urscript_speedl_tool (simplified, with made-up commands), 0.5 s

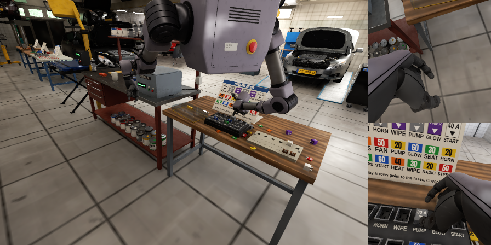R 419 530 1206, -30 89 35, 83 6 56, 19, tips 15 23 124, 23 70 126, 5 44 65, -12 42 57, -28 40 52. L -343 414 1127, -11 82 -57, -37 -56 -74, 24, tips 15 -20 124, 23 -73 125, 5 -44 74, -11 -40 66, -27 -38 59. Base. Camera 631, 2 46 89, 100 -4 0

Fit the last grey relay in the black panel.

right: speedl(in_tool([-0.107, 0.104, -0.049, -0.34, -1.15, 0.54]), a=5)
right: rq_move(203)
right: set_thumb([0.000, 0.000, 0.000])
right: set_index([0.000, 0.000, 0.000])
right: set_middle([0.000, 0.000, 0.011])
right: set_ring([0.001, -0.002, 0.011])
right: set_little([0.001, -0.002, 0.008])
left: speedl(in_tool([0.000, 0.000, 0.000, 0.00, 0.00, 0.00]), a=5)
left: rq_move(192)
left: set_thumb([0.000, 0.000, 0.000])
left: set_index([0.000, 0.000, 0.000])
left: set_middle([0.000, 0.000, 0.000])
left: set_ring([0.000, 0.000, 0.000])
left: set_little([0.000, 0.000, 0.000])
set_base([0.000, 0.000, 0.000])
